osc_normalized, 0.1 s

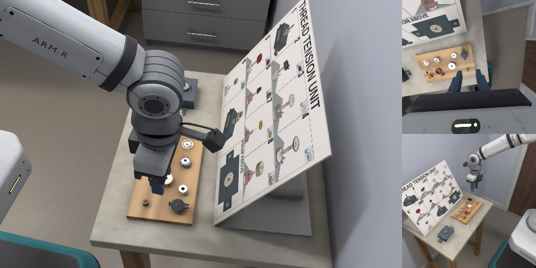R 511 98 133, 0 0 -100, -2 -100 0, 32. Camera 630 -259 718, -10 62 -78, 98 21 5

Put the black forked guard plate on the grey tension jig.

[0.042, 0.024, -0.101, 0.000, 0.000, 0.000, 0.42]
